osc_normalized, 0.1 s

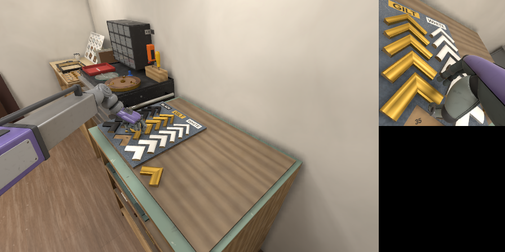R 641 461 61, 0 1 -100, 80 -60 -1, 44, tips 15 18 122, 24 77 123, 7 77 123, -8 31 78, -18 32 70. Base. Camera 395 -270 590, 51 65 -57, 79 -61 1

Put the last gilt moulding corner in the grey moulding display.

[-0.024, -0.137, 0.026, -0.001, 0.000, -0.020, 0.04, 0.000, 0.000, 0.000, 0.000, 0.000, 0.000, 0.000, 0.000, 0.000, 0.000, 0.000, 0.000, 0.000, 0.000, 0.000, 0.000, 0.000, 0.000]
